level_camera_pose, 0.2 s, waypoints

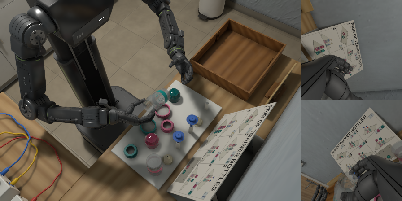R -66 843 494, 73 5 68, 65 22 -72, 39, tips 12 15 104, 17 67 105, 3 66 105, -10 61 102, -23 62 92. L 56 817 622, -38 -41 -83, -76 -37 54, 68, tips 13 1 105, 17 -79 105, 4 -80 105, -10 -80 102, -22 -78 90. Base. Camera 1074, -5 85 52, 100 6 0
R484711373573505568565522428039t500500500i500500500m500500500r500500500l500500500 L514704405462459417424463554068t500500500i500500500m500500500r500500500l500500500 B500500500

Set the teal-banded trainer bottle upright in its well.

R483713374569524568567515427024t502525493i500484497m500490498 Lr500501500l499497499
